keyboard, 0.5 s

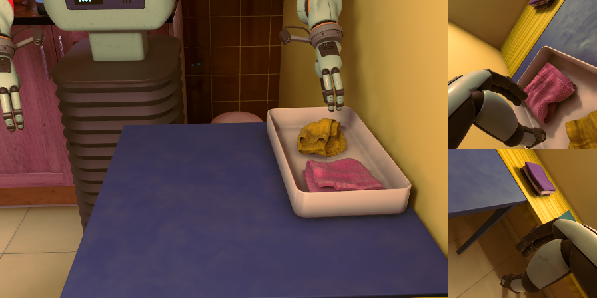R -385 350 769, 0 100 -1, 36 -1 -93, 38, tips 12 14 105, 18 65 105, 3 65 105. L 205 346 829, 15 98 -14, 0 14 99, 46, tips 13 -10 104, 17 -69 105, 3 -69 105. Base. Camera 1271, 0 48 88, 100 1 0

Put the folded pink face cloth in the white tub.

R> x1 L> d11 w57 i13 q2 j1 x1
